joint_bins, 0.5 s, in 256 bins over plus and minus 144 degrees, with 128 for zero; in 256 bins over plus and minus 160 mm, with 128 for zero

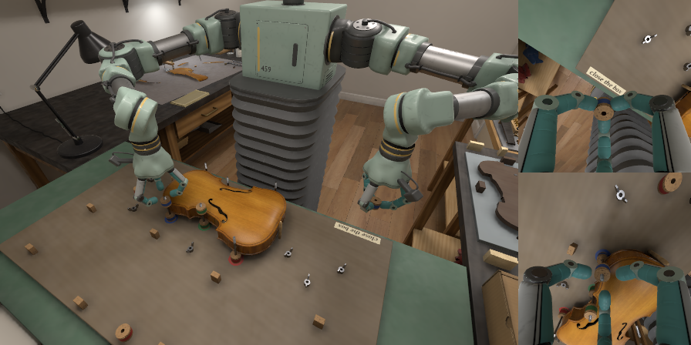R joints 82 27 -92 88 -128 101 32, 537 -120 921, 0 0 -100, -100 3 0, 38, tips 0 -28 133, 22 13 132, -23 14 132. L joints 71 79 -79 130 -130 104 -6, 337 375 952, 0 0 -100, 91 -40 0, 20, tips 0 18 131, 16 -10 131, -15 -9 132. Torso joints 413. Base. Camera 845 346 1392, -68 -38 -62, -49 87 0

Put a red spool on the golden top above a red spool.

127 141 127 134 129 125 123 74 128 128 128 128 128 128 128 127 129 128 128 128 128 128 128 128 10 128 128 128 128 128 128 128 128 128 128 128 128 128
